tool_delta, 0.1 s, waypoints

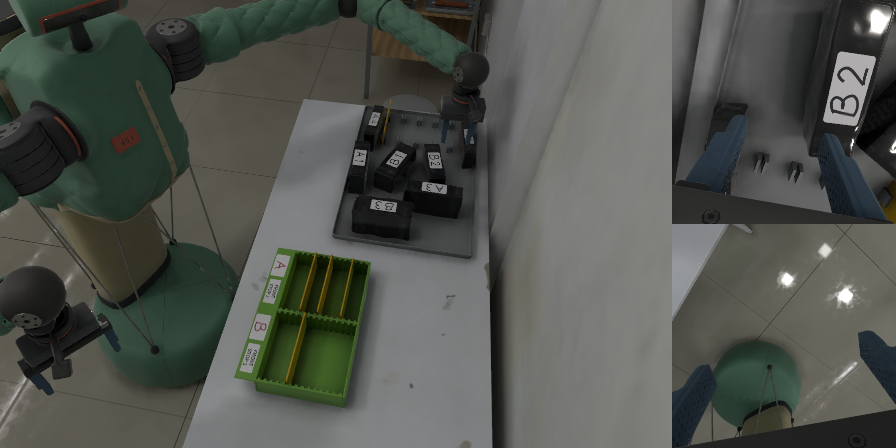R -428 869 445, 0 100 0, -75 0 -66, 110. L 333 972 1171, -2 100 -5, -100 -1 9, 55. Camera 1104, 1 75 66, 100 -1 0

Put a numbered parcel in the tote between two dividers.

R501500501500500499500 L449472502500499500503
